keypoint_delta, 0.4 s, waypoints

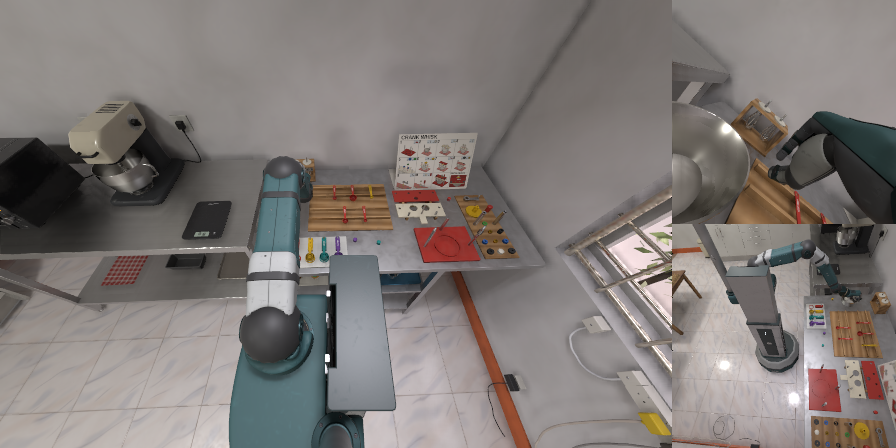R -152 795 836, -1 91 42, -2 -42 91, 4, tips 15 33 125, 16 60 125, 7 43 74. Base. Head -90 53. Camera 922, 0 80 60, 100 0 0

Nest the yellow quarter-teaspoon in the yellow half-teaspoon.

R500501500500502497500498505i500500500m500500500 B484500500
